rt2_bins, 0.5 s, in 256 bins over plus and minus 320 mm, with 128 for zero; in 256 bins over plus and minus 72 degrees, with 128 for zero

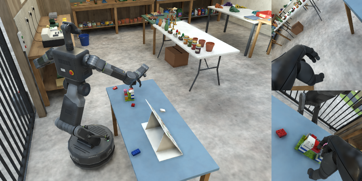R 388 -395 125, 3 -5 -100, -63 77 -5, 45, tips 15 5 122, 15 87 121, 6 44 74, -10 40 66, -22 39 60. L 361 339 172, 0 0 -100, -91 42 0, 41, tips 15 -19 124, 24 -74 125, 6 -75 125, -10 -40 66, -21 -39 60. Base. Camera -1116 -1296 1260, 71 43 -56, 50 -87 -3

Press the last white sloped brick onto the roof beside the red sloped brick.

0 128 127 139 129 128 111 162 128 130 126 128 126 127 128 128 128 128 128 128 128 128 128 128 128 128 128 128 128 146 128 128 128 128 128 128 128 128 128 128 128 128 128 128 128 128 128 128
